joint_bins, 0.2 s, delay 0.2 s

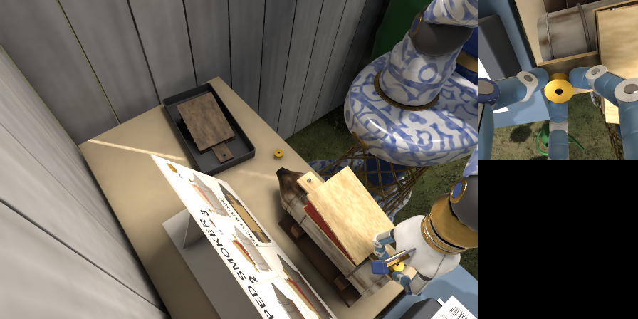R joints -46 30 -8 102 6 48 163, 418 298 156, 0 0 -100, -62 -78 0, 22, tips 0 -19 147, 17 10 147, -16 10 147. Torso joints 544. Base. Camera 731 279 719, -29 -47 -83, -85 53 -1

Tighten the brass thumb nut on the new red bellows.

144 128 148 127 114 129 48 60 128 125 128 131 129 128 124 130 128 128 128 128 128
